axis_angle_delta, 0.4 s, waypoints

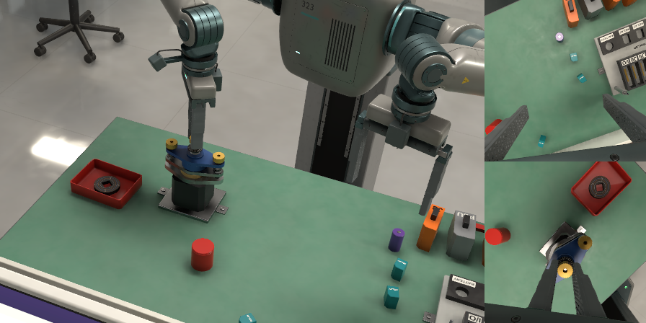R 579 -51 175, 0 0 -100, -69 -72 0, 25. L 582 372 265, 0 0 -100, 0 100 0, 128. Camera 1545 633 1051, -68 -40 -62, -56 83 8

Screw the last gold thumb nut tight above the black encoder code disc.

right position: 0.0 0.0 0.0; rotation: -0.01 0.01 -1.00 10.0; gripper: 4.0
left position: 0.0 0.0 0.0; rotation: 1.00 -0.05 0.00 0.1
